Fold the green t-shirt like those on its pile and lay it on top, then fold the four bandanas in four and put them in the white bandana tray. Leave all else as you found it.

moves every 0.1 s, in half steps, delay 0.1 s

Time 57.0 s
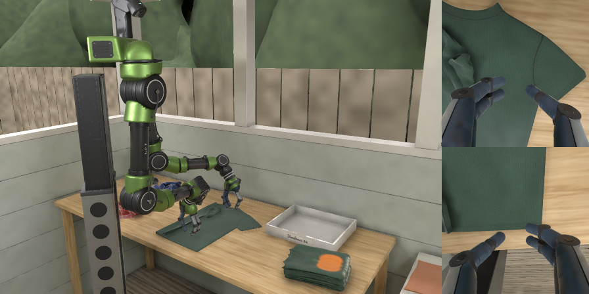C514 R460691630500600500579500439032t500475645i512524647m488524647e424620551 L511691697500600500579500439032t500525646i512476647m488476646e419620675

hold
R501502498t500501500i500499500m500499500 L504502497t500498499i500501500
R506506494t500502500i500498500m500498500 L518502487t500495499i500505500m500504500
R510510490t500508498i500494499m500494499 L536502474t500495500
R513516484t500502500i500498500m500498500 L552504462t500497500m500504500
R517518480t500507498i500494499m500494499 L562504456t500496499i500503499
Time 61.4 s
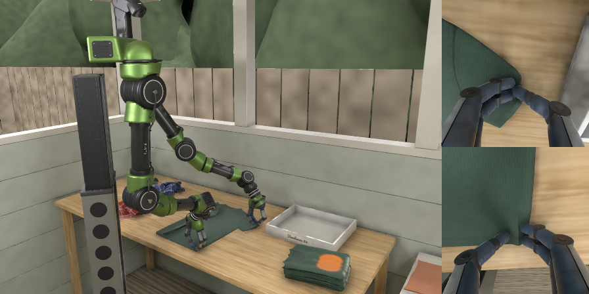C514 R467708623500600500579500439017t500482645i512516647m488516646e425620555 L542708677500600500579500439000t500504639i512492643m488491643e455608677

Rt500505500i500495500m500495500 L498504499i500509497m500510496
R498506499t500505500i500495500m500495500 L500506500t500490496i500510497m500511496
Ri500495500m500495500 Lt500489495
Rt500505500i500495500m500495500 L497506501i500511496
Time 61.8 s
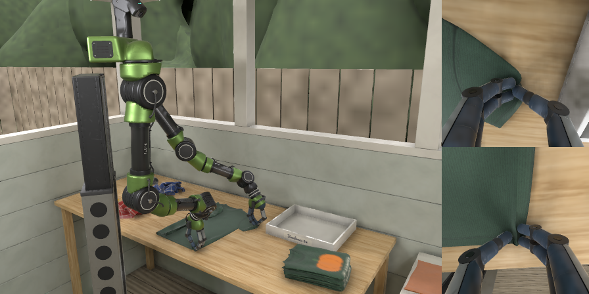C514 R467707623500600500579500439005t500488645i512511647m488510646e425620555 L542708677500600500579500439000t500504640i512492644m488492644e455608677

Rt500505500i500495500m500495500 Lm500512495
Rt500505500i500495500m500495500 Lt500488494
Rt500500499i500494500m500495500
Rt500500499i500494499m500494499 Li500511495
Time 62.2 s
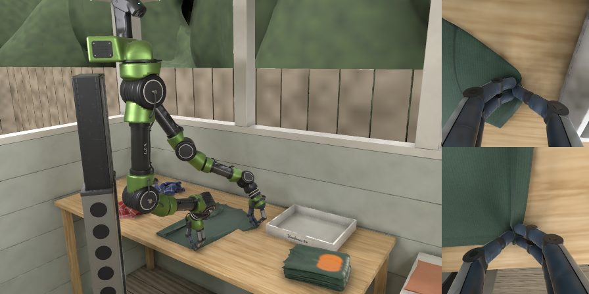C514 R467707623500600500579500439000t500489646i512506648m488506647e425620555 L542708677500600500579500439000t500504640i512492644m488492644e455608677

Rt500503499i500497499m500497499
Rt500513495i500492496m500492496
Rt500522490i500486492m500486492 L497506501
R498506499t500526486i500482490m500482490
hold
hold
R499506497
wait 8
R499508497
hold
hold
R498506499 L498502499
R498500499498500499500 L497490501
R498494499497502496500 L497474501499500497500
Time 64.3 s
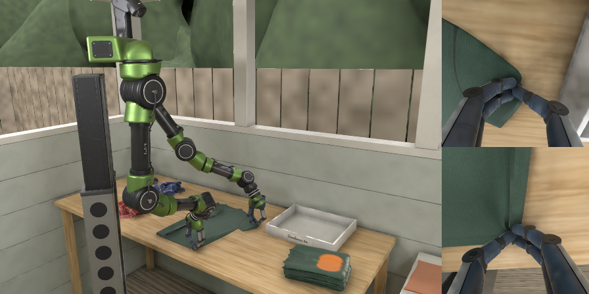C514 R467707623500600500579500439000t500490645i512504647m488505647e425620555 L542708677500600500579500439000t500504641i512492644m488492644e455608677

R496488498496502495500 L496462503497500496500
R496486500495500493500t500523487 L494456503496500495500m500513495
R495484502 L490456506496500495500
R494486503495500493500 L486456509497500494500i500512495
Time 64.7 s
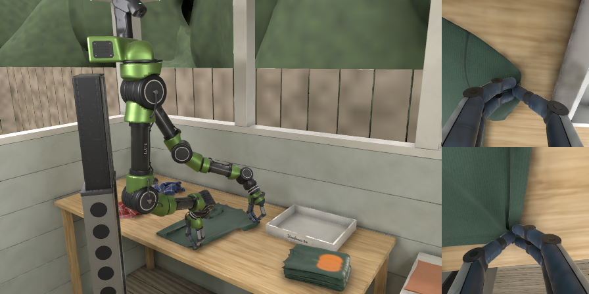C514 R466706623502600498579497439000t500492645i512504646m488505646e425620554 L541703677502600499579498439000t500504641i512492644m488492644e450611677

R493484505495500493500 L483454511495500493500
R492484507495500493500 L481450515495500493500t500487494
R489482508495500493500 L474446520493500492500m500513494
R488480510495500493500 L469444524493500492500
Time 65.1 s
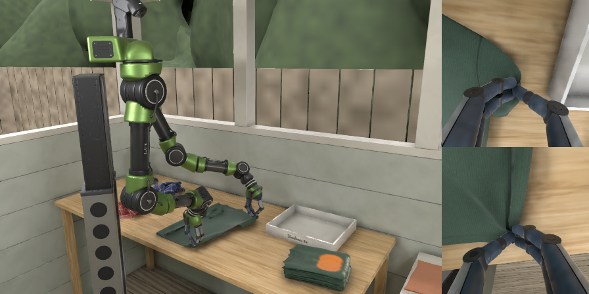C514 R466703624506600495579492439000t500492645i512504646m488505646e424620552 L539695679505600496579493439000t500504641i512493644m488492645e442614677

R485480512493500492500 L461444531493500492500t500487493i500513494
R482480513493500492500 L454444535493500492500m500514494
R478482516493500492500 L447448540493500492500
R477484517492500489500 L440450545491500491500
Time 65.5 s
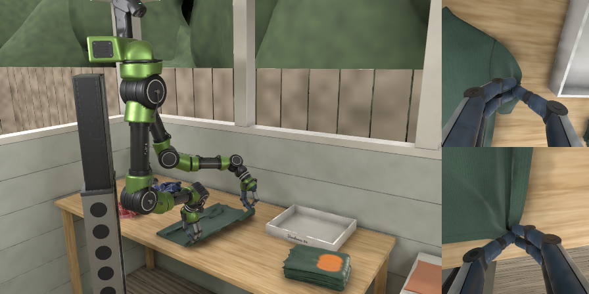C514 R464700626510599492578487439000t500492645i512504646m488505646e425620551 L533686684510599492578487439000t500504641i512493644m488492645e433617677

R474484520492500489500 L434456551492500489500
R473486522492500489500 L428462555492500489500t500486493
R472488523492500489500 L426472558492500489500
R472492523492500489500 L423482559491500491500
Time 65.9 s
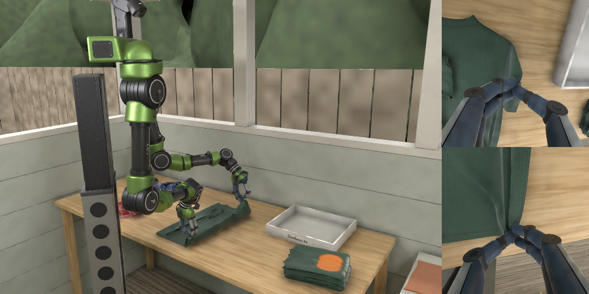C514 R460697629516598488577480440000t500492645i512504646m488505646e426620550 L524679691516598488578480440000t500504641i512493645m488492645e423620676

R470496523491500491500 L423492559491500491500
R470500523491500491500 L424502557491500491500
R473502522491500491500 L428510555491500491500
R475504521494500490500 L432516552492500489500
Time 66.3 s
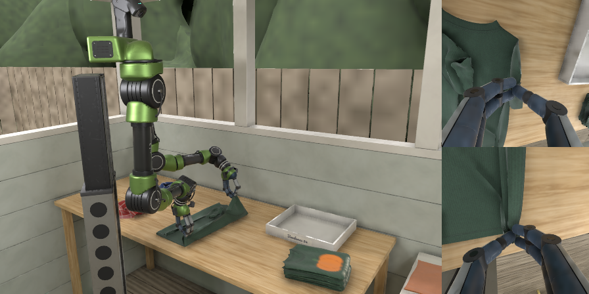C514 R456696632521596483576473441000t500492645i512504646m488505646e429620551 L512677700521596483576473441000t500504642i512493645m488492645e415621674

R476508519494500490500 L438524549493500492500
R478510516494500490500 L444530543493500492500m500515493
R481512515493500492500 L451534537495500493500
R484512514495500493500 L455538533495500493500
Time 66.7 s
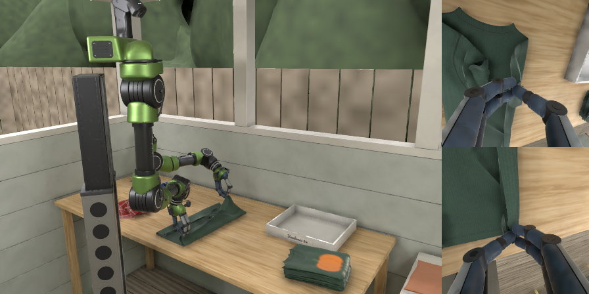C514 R452697635527594479574466442000t500492645i512504646m488505646e431620555 L502681709527594479575466443000t500504642i512493645m488492645e411621673

R485512510495500493500 L463538528495500493500
R486512509 L466538525
R489512508496500495500 L473536522496500495500
R490514506496500495500 L476536519497500496500
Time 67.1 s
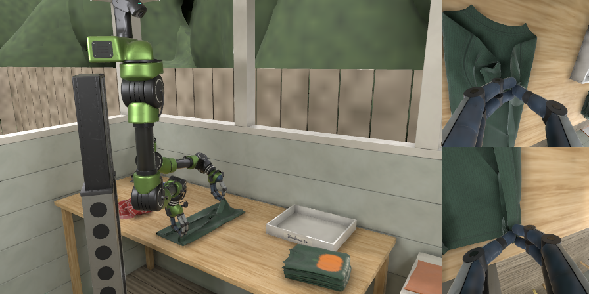C514 R450699637530592477573462443000t500492645i512504646m488505646e432621557 L496687713530593477573462444000t500504642i512493645m488492645e411621674

R493512505496500495500 L481536515496500495500
R493512505496500495500 L485534512
R495510504497500496500 L489524508497500496500
R496506503
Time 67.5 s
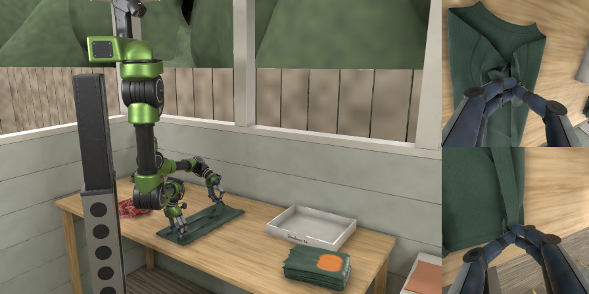C514 R449700637532591475572459444000t500492645i512504646m488505646e432621559 L494692715532591475573460444000t500504642i512493645m488492645e412621675

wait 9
Li500514494
hold
hold
hold
hold
hold
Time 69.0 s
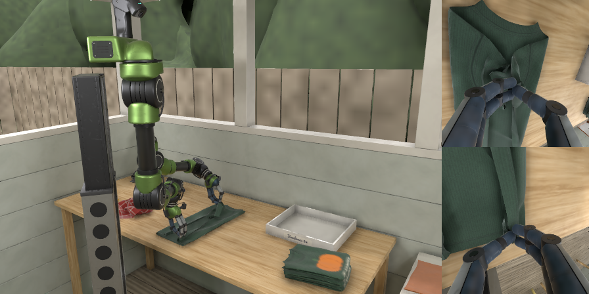C514 R449701637533591474572458444000t500492645i512504646m488505646e433621560 L493693715533591475572459444000t500503641i512493645m488493645e412621675

hold
hold
Lt500486492
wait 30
R500504500498500499500 L496510503499500497500
R497508501497500496500 L494518503
R496510503 L490528506497500496500
R495512504497500496500 L488534510497500496500
R495514504496500495500 L486538509496500495500
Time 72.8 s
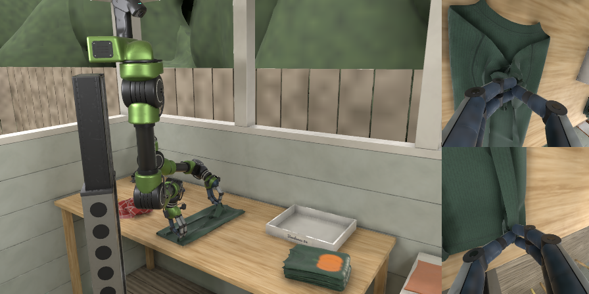C514 R449702638534590473571457445000t500492645i512504646m488505646e433621561 L493695716534590474572457445000t500503641i512493645m488493645e413621677

R495514504496500495500 L488538510496500495500
R496514503496500495500 L488536510
R496512503497500496500 L489530508497500496500
L491522504
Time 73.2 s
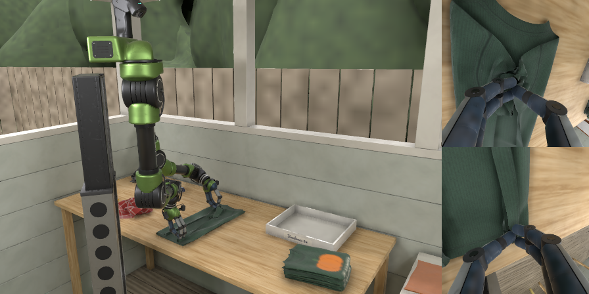C514 R448703638536589472570454446000t500492645i512504646m488505646e433621563 L491700717536589472571455446000t500503641i512493645m488493645e414620679

hold
hold
hold
hold
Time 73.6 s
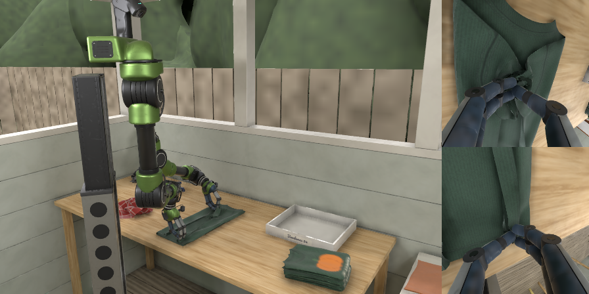C514 R448704638537588471570453446000t500492645i512504646m488505646e433621563 L490703718537588471570453446000t500503641i512493645m488493645e415620680

hold
R498500499503500504500t500521488i500484491m500484491 L500500500503500504500t500488494i500512494m500513494
R497500501507500508500t500510494i500495496m500494496 L500500500507500508500t500497498i500504497m500505497
R497498501511500513500t500493499i500511499m500510499 L499500502511500513500t500513503i500491501m500491501
R499498502514500516500t500484501i500518501m500518501 L499500502514500516500t500520504i500484501m500484501
R499498502515500519500t500481502i500521501m500519501 L497498501515500519500t500523504i500482502m500483501
